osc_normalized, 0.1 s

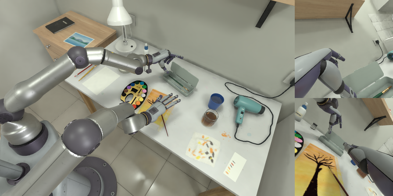R 675 46 795, 45 10 -89, 84 29 46, 33, tips 61 114 82, 33 159 105, 5 170 111, -22 160 106. L 856 276 887, 69 -19 -70, -73 -15 -67, 67, tips 17 9 136, 28 -112 138, 5 -37 99, -11 -31 89. Camera 432 -337 1579, 22 53 -82, 92 -38 0

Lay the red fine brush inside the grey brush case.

[-0.063, -0.113, 0.054, 0.027, -0.012, 0.006, 0.37, 0.000, 0.000, 0.000, 0.000, 0.000, 0.000, 0.000, 0.000, 0.000, 0.000, 0.000, 0.000, -0.063, -0.088, -0.030, 0.042, 0.009, 0.044, 0.10, 0.000, -0.018, 0.000, -0.001, 0.018, 0.000, 0.000, 0.000, 0.000, 0.001, 0.000, -0.006]
